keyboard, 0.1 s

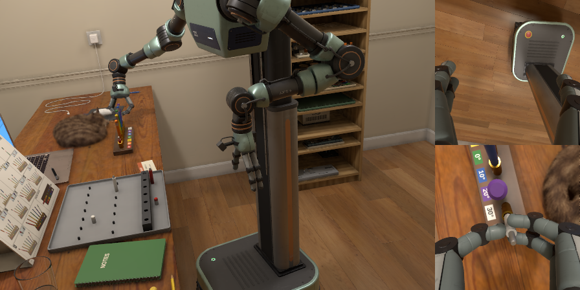R -506 600 1807, 1 88 -48, -100 2 1, 0, tips 0 -9 128, 12 8 130, -12 7 130. L 31 588 1102, 0 100 0, -38 0 92, 126, tips 0 75 145, 12 -74 147, -12 -74 147. Base. Camera 1429, -4 40 92, 100 9 0

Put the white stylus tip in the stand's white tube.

R> d1 f6 s3
